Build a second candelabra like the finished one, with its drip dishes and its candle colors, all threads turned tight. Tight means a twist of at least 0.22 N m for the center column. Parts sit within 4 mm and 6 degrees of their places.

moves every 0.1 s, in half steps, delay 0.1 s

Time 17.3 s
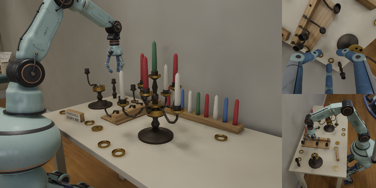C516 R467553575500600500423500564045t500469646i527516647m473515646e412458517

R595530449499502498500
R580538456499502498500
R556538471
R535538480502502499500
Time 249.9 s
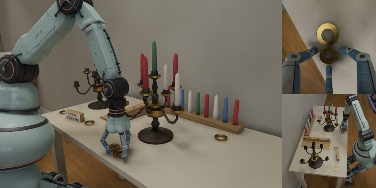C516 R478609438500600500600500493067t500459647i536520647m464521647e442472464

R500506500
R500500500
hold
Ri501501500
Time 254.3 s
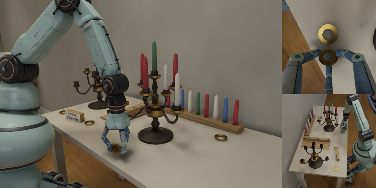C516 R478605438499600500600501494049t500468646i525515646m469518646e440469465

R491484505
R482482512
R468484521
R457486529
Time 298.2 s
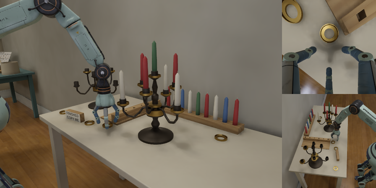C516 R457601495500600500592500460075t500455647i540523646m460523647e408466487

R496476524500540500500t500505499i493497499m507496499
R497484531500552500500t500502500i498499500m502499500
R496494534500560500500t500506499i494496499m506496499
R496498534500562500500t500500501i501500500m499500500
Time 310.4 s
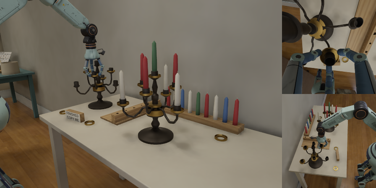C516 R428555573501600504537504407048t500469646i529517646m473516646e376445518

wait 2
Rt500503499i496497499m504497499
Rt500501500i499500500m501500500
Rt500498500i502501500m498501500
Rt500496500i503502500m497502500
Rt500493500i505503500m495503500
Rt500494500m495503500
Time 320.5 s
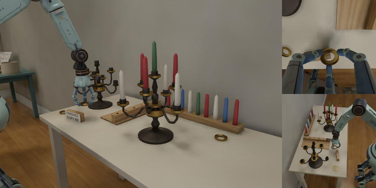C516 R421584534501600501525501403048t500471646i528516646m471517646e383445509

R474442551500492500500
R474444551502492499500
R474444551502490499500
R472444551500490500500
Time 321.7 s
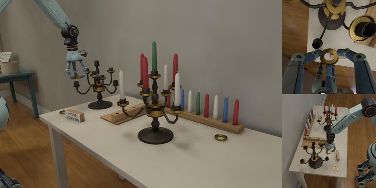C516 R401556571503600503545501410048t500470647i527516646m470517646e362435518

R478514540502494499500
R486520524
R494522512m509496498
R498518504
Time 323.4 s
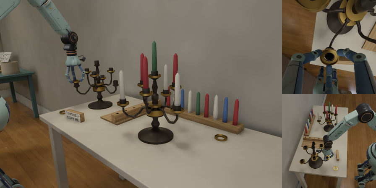C516 R397565579503600502547501412048t500471647i528516646m470517647e363442524

R501510502
R501510502
R500512500
R502512499
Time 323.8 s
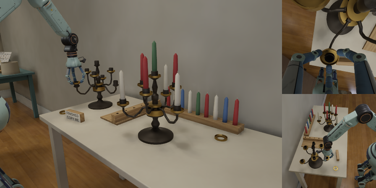C516 R398567579503600502547501412048t500471647i528516646m470517647e364443525

R502512499
R501510502
R501510502i492494498m508495498
R500510500
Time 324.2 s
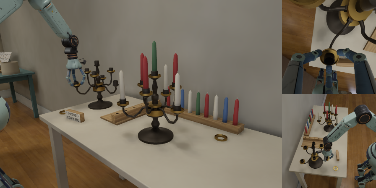C516 R398570579503600502547501412048t500471647i528516646m470517647e365444526

R500510500
hold
R500500500
hold
hold
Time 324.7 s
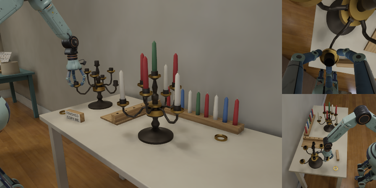C516 R398571579503600502547501412049t500470647i528516647m470517646e365445527

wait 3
Rt500506498i494496498m506496498
Rt500502499i498498499m502498499
Rt500499500i501500500m499500500
Rt500497500i503501500m497502500
Rt500495500i504503500m496503500
Rt500490500i507504500m493504500
Rt500492500i505503500m497502500
Rt500496500i503502500
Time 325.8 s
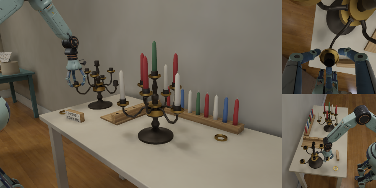C516 R398571579503600502547501412062t500462647i533519647m465520647e365445527

R500498500m501500500
R500492500
R500484500
R500470500
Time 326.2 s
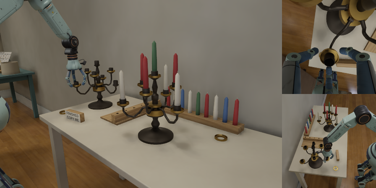C516 R398570579503600502547501412065t500460647i535520647m465520647e365444526

R500456500
R500434500498500501500
R500418500
R501404502498500501500
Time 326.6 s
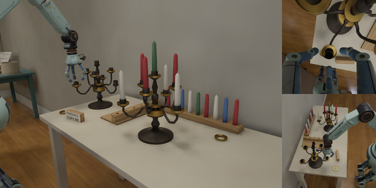C516 R398558579502600502547501412065t500460647i535520647m465520647e361437521

R502402499497500502500
R501412502497500502500
R501434502497500502500
R501464502497500502500
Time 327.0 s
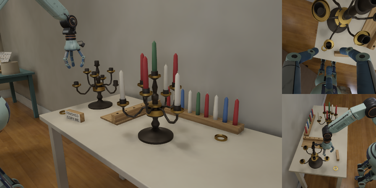C516 R398538579501600501548500412065t500460647i535520647m465520647e357431515

R500492500497500502500
R500512500
R500520500
R500514500
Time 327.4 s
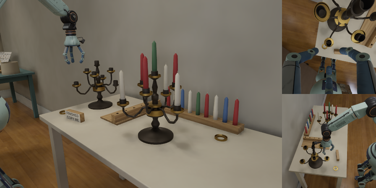C516 R398537579500600500548500412065t500460647i535520647m465520647e358432515

hold
R500502500
hold
hold
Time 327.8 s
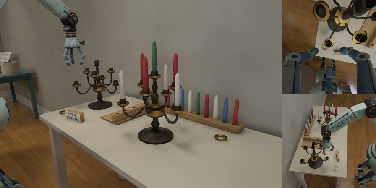C516 R398538579500600500548500412065t500460647i535520647m465520647e358432516

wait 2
B501498500
B502495500
B503491500
B505488500
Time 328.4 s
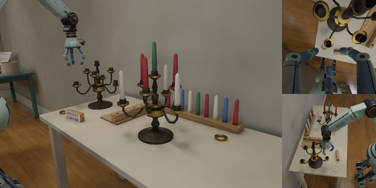C516 R399538578500600499548500412065t500460647i535520647m465520647e360432515

B506486500
B507483500
B508481500
B509478500
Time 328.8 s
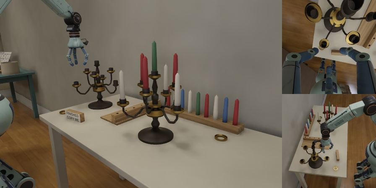C516 R406538576500600499548500412065t500460647i535520647m465520647e367432512

B510476500
B511474500
B512471500
B513469500
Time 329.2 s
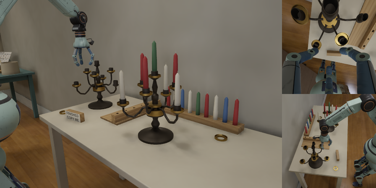C516 R416538571500600499548500412065t500460647i535520647m465520647e379432507

B513467500
B514466500
B515465500
B515463500
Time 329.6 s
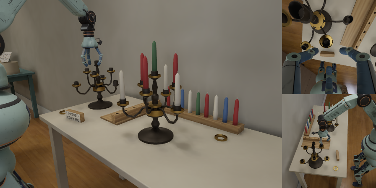C516 R431538564500600500548500412065t500460647i535520647m465520647e393432500

B515462500
B516462500
B516462499
B516461499
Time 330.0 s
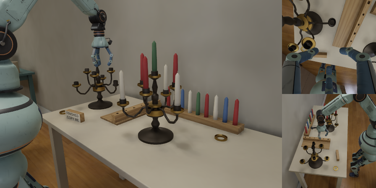C516 R447538557500600500548500412065t500460647i535520647m465520647e410432493

B516460500
B517460500
B517460500
B516461500
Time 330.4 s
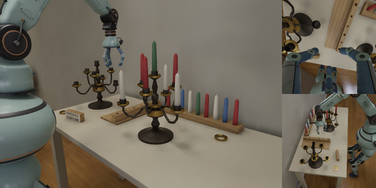C516 R465538549500600500547500412065t500460647i535520647m465520647e427432486

B516461500
B515463500
B515464500
B514466500
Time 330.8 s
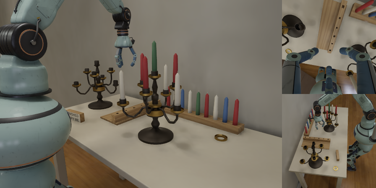C516 R481538542500600500547500412065t500460647i535520647m465520647e443432478

B514468500
B513469500
B512470500
B511472500
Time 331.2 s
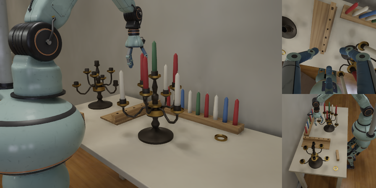C516 R495538536500600500547500412065t500460647i535520647m465520647e457432472

B511474500
B510477500
B508480500
B507482500
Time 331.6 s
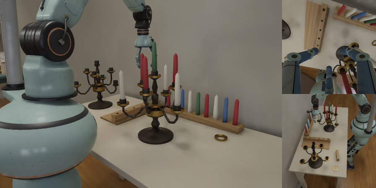C516 R506538532500600500547500412065t500460647i535520647m465520647e467432468

B506485500
B506487500
B504490500
B503493500
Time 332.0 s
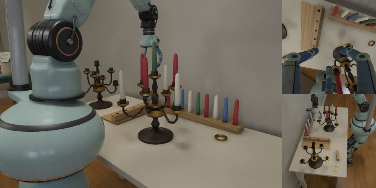C516 R512538529500600500547500412065t500460647i535520647m465520647e473432465

hold
hold
hold
R500492500t500498500i501501500m499500500
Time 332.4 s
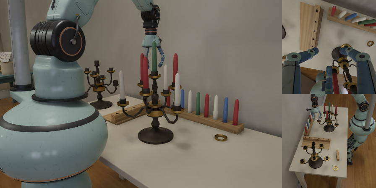C516 R513538528500600500547500412065t500460647i535520647m465520647e474432465

R503484500
R513482500
R527486502
R549496504
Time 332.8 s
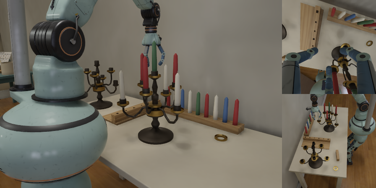C516 R515535528500600500547500412067t500458647i536521647m464520647e474432465

R570510508
R590530510
R600546507
R604554499
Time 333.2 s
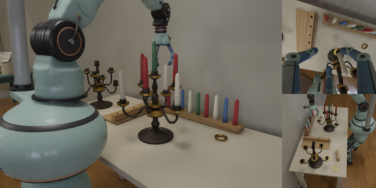C516 R532539530499600499547500412067t500458647i536521647m464520647e485442469

R597556487
R586560467
R578564450
R564562433
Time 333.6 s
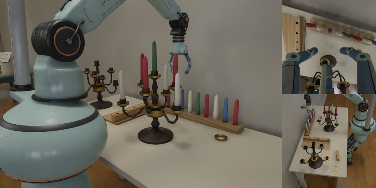C516 R552552525499600499547500412067t500458647i536521647m464520647e498454470

R556564419
R550566412
R546564410
R546564410
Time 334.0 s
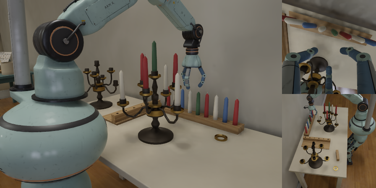C516 R564566508500600500547500412067t500458647i536521647m464520647e506458463

R546566407
R547564409
R547564409
R546566410
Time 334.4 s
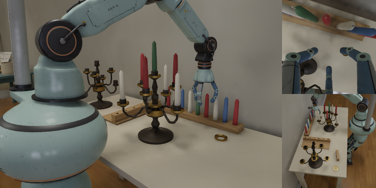C516 R575580488500600500547500412067t500458647i536521647m464520647e515465455

R544564414
R538564426
R529564441
R520556461
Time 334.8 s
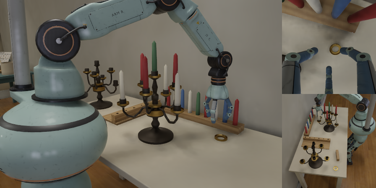C516 R583594470500600500547500412067t500458647i536521647m464520647e523475448

R511546476
R504532489
R502522496
hold
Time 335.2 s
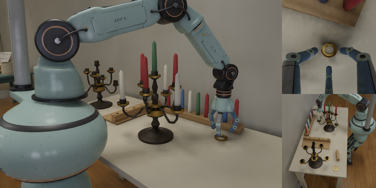C516 R586603466500600500547500412067t500458647i536521647m464520647e526481447

hold
hold
R500502503
R501506504
